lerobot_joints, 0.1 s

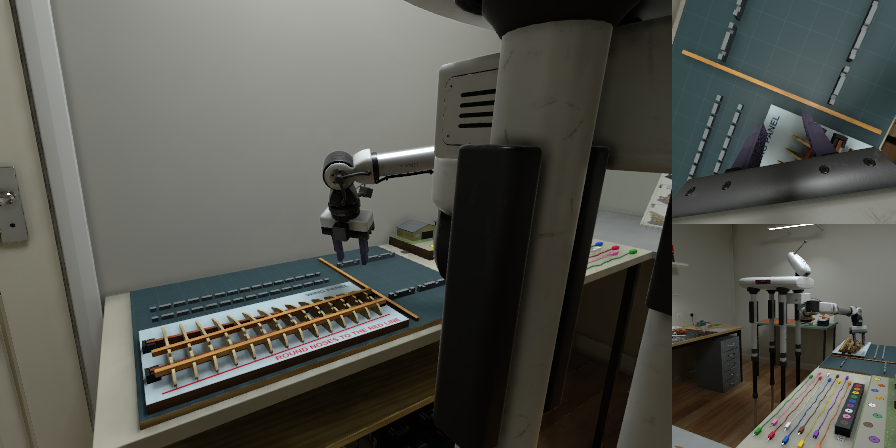R joints 69 105 -90 125 -97 89 -67, 673 -100 111, 20 -28 -94, -82 -57 0, 50. Torso joints 644. Base. Camera -5 346 388, 84 -49 -24, -51 -86 0
{"j1.pos": 68.8, "j2.pos": 104.6, "j3.pos": -89.8, "j4.pos": 125.3, "j5.pos": -96.7, "j6.pos": 89.2, "j7.pos": -67.3, "grip.pos": 46, "t1.pos": 644.2, "forward.pos": 0.0, "left.pos": 0.0, "turn_left.pos": 0.0}

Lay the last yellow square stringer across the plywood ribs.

{"j1.pos": 75.5, "j2.pos": 102.4, "j3.pos": -88.2, "j4.pos": 125.5, "j5.pos": -97.9, "j6.pos": 82.0, "j7.pos": -95.6, "grip.pos": 46, "t1.pos": 643.2, "forward.pos": -0.1, "left.pos": 0.0, "turn_left.pos": 0.0}
